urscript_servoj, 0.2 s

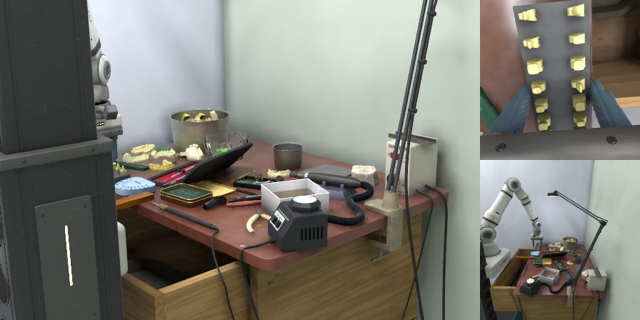R joints 46 29 126 0 25 -51, 350 -300 21, 0 0 -100, -8 100 0, 62. Torso joints 421. Base. Camera -1098 339 469, 78 -56 -27, -58 -81 -2
servoj([0.8040, 0.5023, 2.2015, 0.0039, 0.4367, -0.8845])
rq_move(112)
set_torso([0.421])
set_base([0.000, 0.000, 0.0000])

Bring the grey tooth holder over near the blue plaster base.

servoj([0.8041, 0.5047, 2.2014, 0.0041, 0.4349, -0.8845])
rq_move(89)
